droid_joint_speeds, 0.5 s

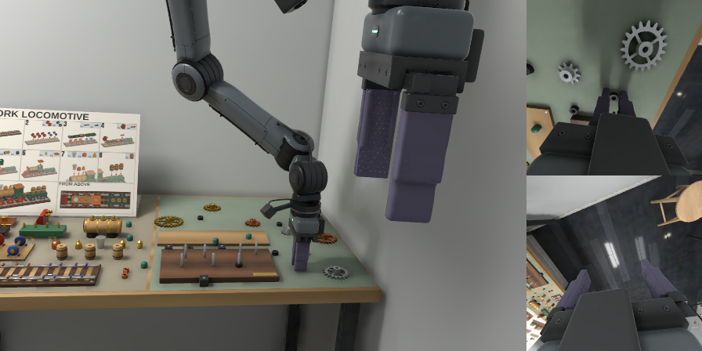R joints -6 107 -12 130 -65 2 129, 303 -437 414, 0 0 -100, 0 -100 0, 94. L joints 1 22 -28 74 -39 -57 69, 333 231 14, 0 0 -100, 10 -100 0, 19. Torso joints 767. Base. Camera 192 -791 514, 4 96 -28, 100 -2 7

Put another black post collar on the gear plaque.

[0.00, 0.00, 0.00, 0.00, 0.00, 0.00, 0.00, 0.00, -0.05, 0.01, 0.08, 0.12, -0.11, -0.08, 0.06, 1.00, 0.000, 0.000, 0.000, 0.000]
